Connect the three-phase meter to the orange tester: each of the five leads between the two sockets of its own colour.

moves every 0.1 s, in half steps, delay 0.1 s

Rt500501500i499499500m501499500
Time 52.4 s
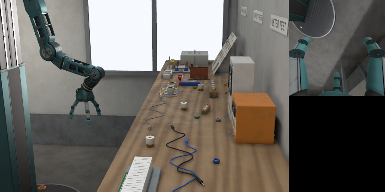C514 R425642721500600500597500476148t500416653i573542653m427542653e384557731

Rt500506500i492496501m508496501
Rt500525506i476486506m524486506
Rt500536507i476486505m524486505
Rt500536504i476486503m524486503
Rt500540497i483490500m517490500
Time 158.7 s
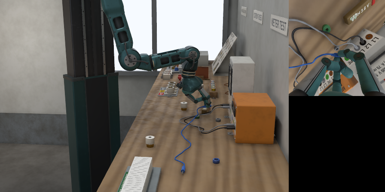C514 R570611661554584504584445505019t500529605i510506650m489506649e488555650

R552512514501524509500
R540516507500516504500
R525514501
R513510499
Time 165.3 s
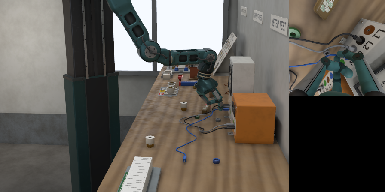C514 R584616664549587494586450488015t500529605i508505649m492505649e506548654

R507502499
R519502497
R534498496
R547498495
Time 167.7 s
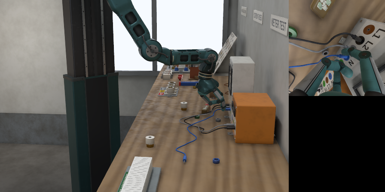C514 R585616664550587493586450489034t500529606i519511650m480512650e508547654

Ri494496502
Rt500500501i500500502
Ri503502501
Ri504502500
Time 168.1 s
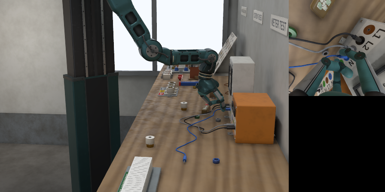C514 R585616664549587493586450489029t500529606i515509653m481511652e508547654

R498496499
R493478495i504502499
R485460490501504496500i502501500
R472452474502514490500
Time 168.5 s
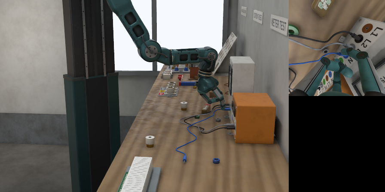C514 R585613663550586493586450488032t500529606i519511652m481511652e507547654

R460456454501524486500
R457468435501532486500i499500500
R459480424503534488500
R468488414504534491500
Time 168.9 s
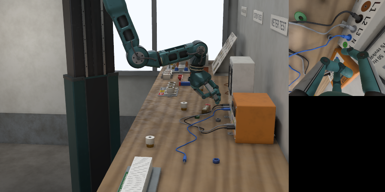C514 R576604652556582484577442472032t500529606i519511652m481511652e494553650

R474494410502536494500
R476498409501538498500
R477498407500536500500
R479498408500536500500
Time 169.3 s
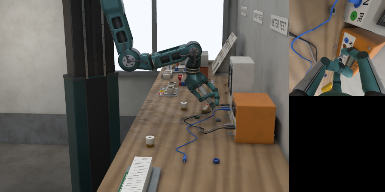C514 R570603632553580471564441451032t500529606i519511652m481511652e487555646

R481500406500536500500
R484500405501536503500
R484500405501536503500
R488500407500536504500
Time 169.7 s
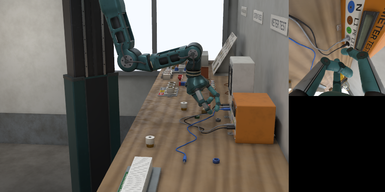C514 R566603611542581459549442435032t500529606i519511652m481511652e487555641

R486502406501536507500
R481506408504536506500
R470510413504536506500
R460514417503536508500
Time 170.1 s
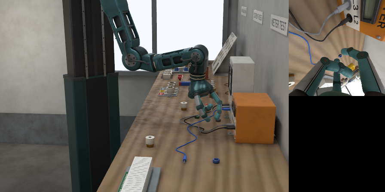C514 R562604590526584452532445423032t500529606i519511652m481511652e493553634

R454516421503536508500
R448520425504534506500
R442522429503534503500
R439524432501536503500
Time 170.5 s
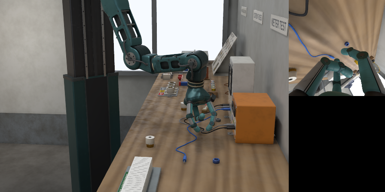C514 R550608573509586450513449415032t500529606i519511652m481511652e495551627

R438524434501536503500
R447522444501530503500
R458518460500522500500
R472512474498514499500
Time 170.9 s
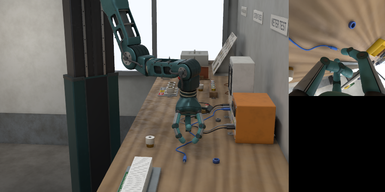C514 R538613560496587450493450414032t500529606i519511652m481511652e493549620

R484506487500508500500
R493500495500504500500
hold
hold
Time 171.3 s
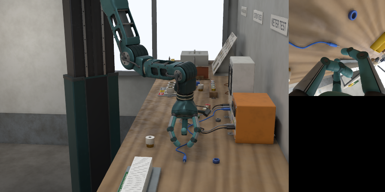C514 R534614557493587451487450414032t500529606i519511652m481511652e492549619

hold
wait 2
R504512501
R505524504500502500500
R506532502500504500500
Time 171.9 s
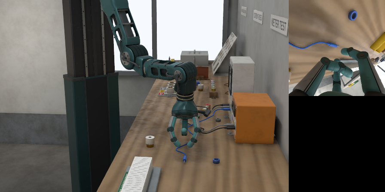C514 R535615557493587451488450414032t500529606i519511652m481511652e492549619

R506534502500504500500
R504534501
R501532503
R500522500500500500500
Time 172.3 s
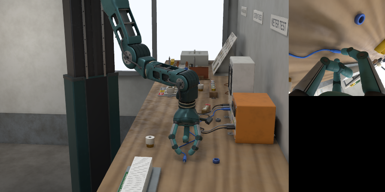C514 R536623558492587451486450415032t500529606i519511652m481511652e494548618

R500512500
R500506500
hold
hold
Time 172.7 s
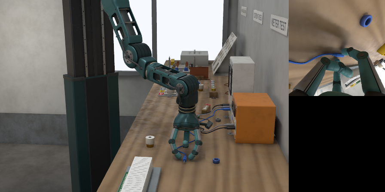C514 R536626558491587451486450415032t500529606i519511652m481511652e495547617

hold
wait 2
Ri486492496m514492497
Ri480488488m520488488
Ri480489487m520489487
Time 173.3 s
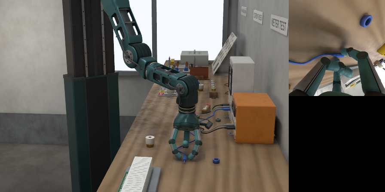C514 R536626558492587451486450415028t500529606i516509652m484509652e495547617

Ri481489486m519489486
Ri481489486m519489486
hold
Rt500500499
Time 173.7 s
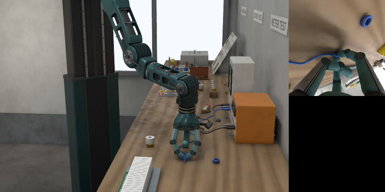C514 R536626558492587451486450415019t500529607i511506649m489506649e495547617

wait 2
R500490500
R500476500
R500462500
R500454500
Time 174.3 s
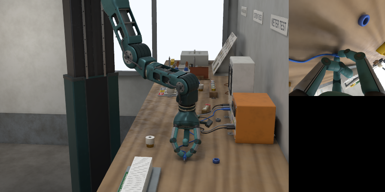C514 R536624558492587451486450415019t500529605i510506649m489506649e494548617

R500460500
R500470500
R500484500
hold
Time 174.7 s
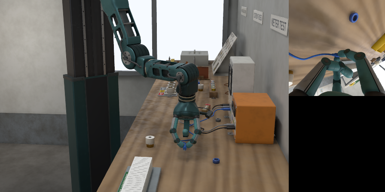C514 R536615558492587451486450415019t500529606i510506649m489506649e493549619

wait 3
R501500498
hold
R501500498
hold
hold
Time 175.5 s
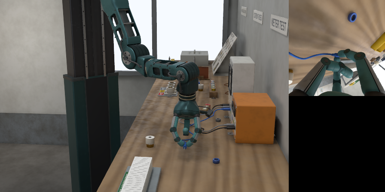C514 R536615557492587451486450415019t500529605i510506649m489506649e493548619

hold
R489488511500492500500
R480480522500482500500
R483482543500474500500
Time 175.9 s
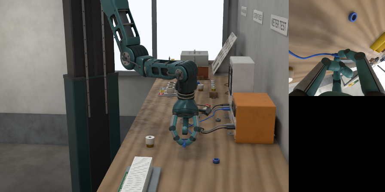C514 R535613559494587450489450414019t500529605i510506649m489506649e492549620

R492486564500468500500
R502494572498466499500
R510502571497464497500
R517504569495464496500
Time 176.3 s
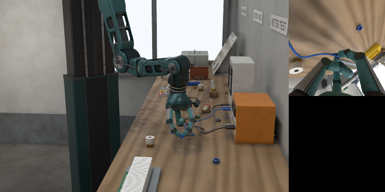C514 R534611572507586450510449414019t500529605i510506649m489506649e485554630

R523502567497466497500
R526500564497466497500
R531500562497464497500
R535498557497464497500
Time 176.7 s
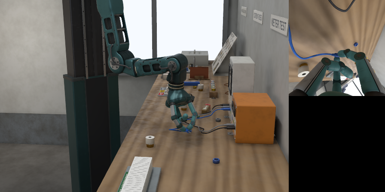C514 R539611587522584451530446421019t500529606i510506649m489506649e478557638

R538496556497466497500
R543494554497466497500
R544492552499464497500
R545492550499464497500
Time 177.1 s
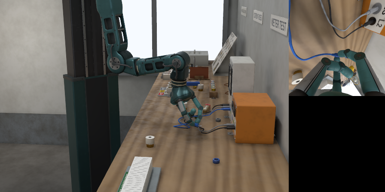C514 R549610599537582457549443434019t500529605i510506649m489506649e477557642

R545494550499464497500
R546498553498464499500
R545498555499464502500
R543500554499464502500
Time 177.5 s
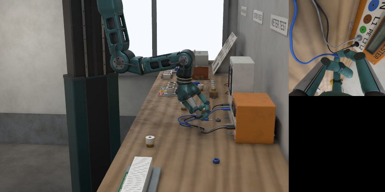C514 R559609611548581467564442450019t500529605i510506649m489506649e480557642

R541504553499464502500
R541506553500466504500
R541508555501466507500
R541510553501466509500
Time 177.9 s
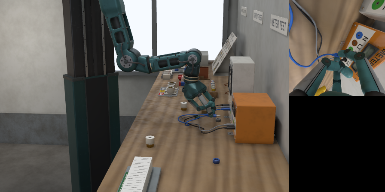C514 R568610624552583480577444469019t500529605i510506649m489506649e486555643

R542514547500468511500
R538516535503476510500
R532516523503484510500
R522514511
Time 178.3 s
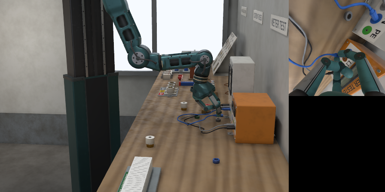C514 R577613633549587492586450486019t500529605i510506649m489506649e497552643

R514512503
R506506500
hold
hold
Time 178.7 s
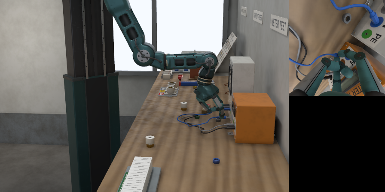C514 R579616634548588493587452488019t500529606i510506649m489506649e502550643

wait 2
R502500501
R504498501500498500500
R506498500
R507500499
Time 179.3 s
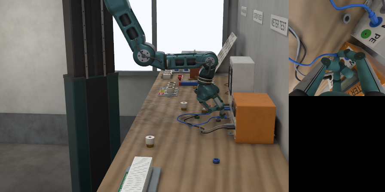C514 R580615634548588493587452488019t500529605i510506649m489506649e502550643

R507500499
R507500499
R509500499
R509500499
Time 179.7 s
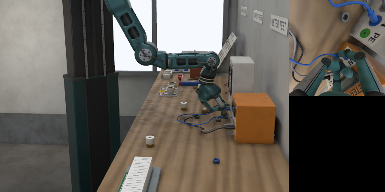C514 R582615634548588493587452488019t500529606i510506649m489506649e504549643

R510498497
R511498500
R513500499
R513500499
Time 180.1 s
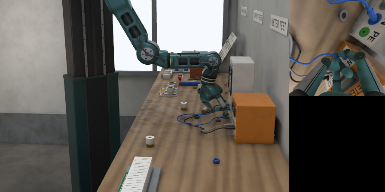C514 R583615634547588493587452488019t500529605i511506649m489506649e506548643

hold
R506498500
hold
hold
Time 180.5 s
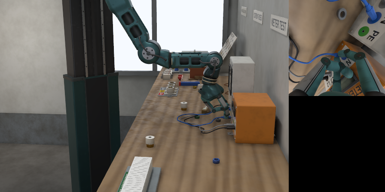C514 R584615633547588493587452488019t500529605i510506649m489506649e507547642

hold
Ri498499496m502499496
Rt500500499i510506498m490506498
R504500500
Rt500500501i512507500m488507500
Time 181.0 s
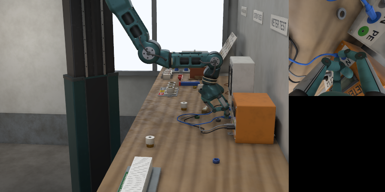C514 R585615633548588493587452488021t500529605i511507646m488507647e508547642

Rt500500501i503502503m497502503
Ri498499504m503499504
Rt500500501i495497503m506497503
Ri497498503m504498503
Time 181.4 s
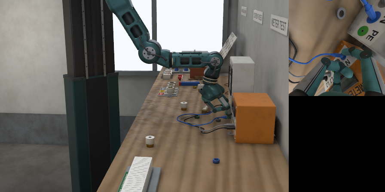C514 R585615633548588493587452488035t500529606i521512649m479512650e508547642

hold
hold
hold
hold
hold
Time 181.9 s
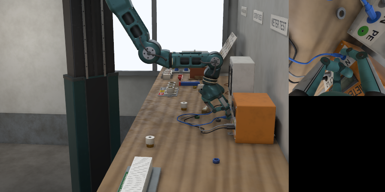C514 R585615633548588493587452488030t500529607i518510652m483510652e508547642

hold
R499500502
hold
hold
hold
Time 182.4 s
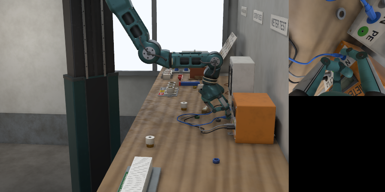C514 R585615634548588493587452488030t500529607i518510652m483510652e508547642

R488500502501500498500
R478500502500500496500
R474502500
R480502503
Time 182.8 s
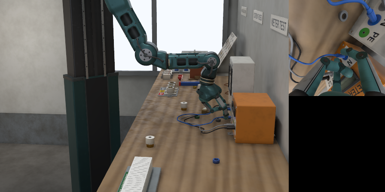C514 R582615634549587493586450488030t500529607i518510652m483510652e504549643

R488502502
hold
hold
hold
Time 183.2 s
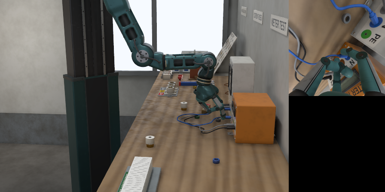C514 R580616634549587493586450488030t500529607i518510652m483510652e501551643

hold
hold
Ri484491495m516491494
Ri480488488m520488488
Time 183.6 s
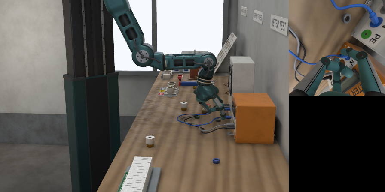C514 R580616634549587493586450488029t500529607i517510652m483510652e501550643

Ri480489487m520489487
Ri481489486m519489486
Ri481489486m519489486
hold
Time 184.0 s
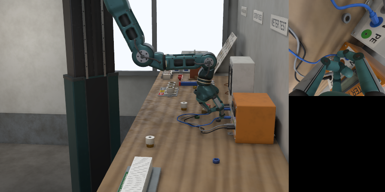C514 R580616634549587493586450488016t500529607i508505649m492505649e501550643

Rt500500499
Rt500500498
Rt500500499
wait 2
R509502499
R520502497
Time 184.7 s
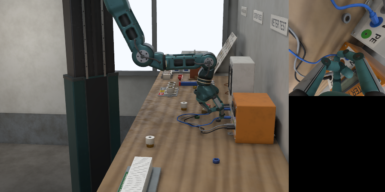C514 R580616634549587493586450488016t500529605i508505649m492505649e501550643

R535500494
R548498493t500500501
R552496493
R556496494t500500499
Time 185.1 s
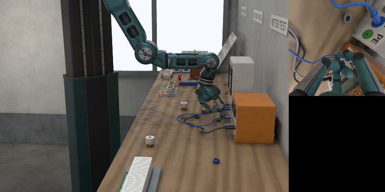C514 R581617634547588493587453488015t500529606i508504648m493504648e506548643

R511508500499500502500
R509506499500500500500
hold
hold
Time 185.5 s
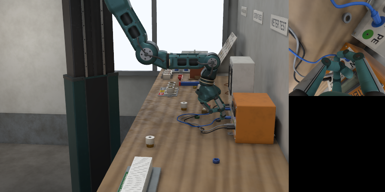C514 R581617634545589493588454488014t500529605i508504648m493504648e505548643

hold
hold
R509504499
R507504499
